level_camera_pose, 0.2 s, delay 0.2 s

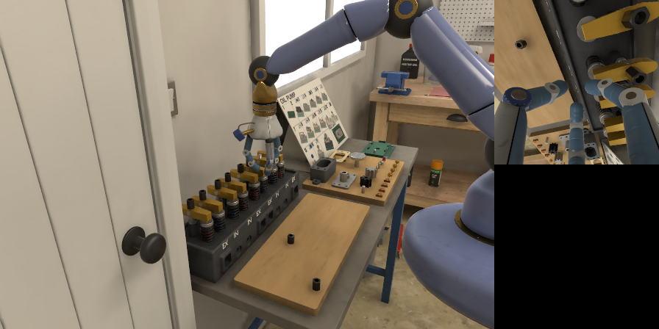R 34 411 919, -1 100 1, -23 -1 97, 26, tips 0 -21 147, 18 10 147, -18 11 146. Base. Camera 594, -1 40 92, 100 3 0
R508603480499600501477499597026t500500500i500500500m500500500 B500500500

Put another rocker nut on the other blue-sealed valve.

R518610461500600501428499569026
